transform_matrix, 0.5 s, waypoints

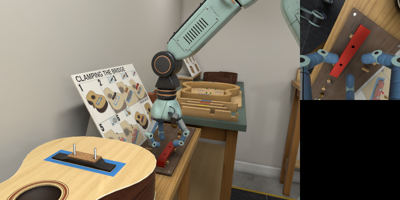R 413 -33 41, -1 0 -100, 100 2 -1, 48, tips 0 -32 133, 28 16 133, -28 16 133. Base. Camera 225 628 354, 33 -91 -24, -94 -35 2
matrix: -0.020 1.000 -0.006 0.413 1.000 0.020 0.002 -0.033 0.002 -0.006 -1.000 0.041; gripper: 0.048; thumb: 0.000 -0.032 0.133; index: 0.028 0.016 0.133; middle: -0.028 0.016 0.133
base: 0.000 0.000 0.000

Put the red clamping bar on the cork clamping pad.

matrix: 0.003 1.000 -0.002 0.413 1.000 -0.003 0.000 -0.033 0.000 -0.002 -1.000 0.007; index: 0.028 0.016 0.132; middle: -0.027 0.016 0.133
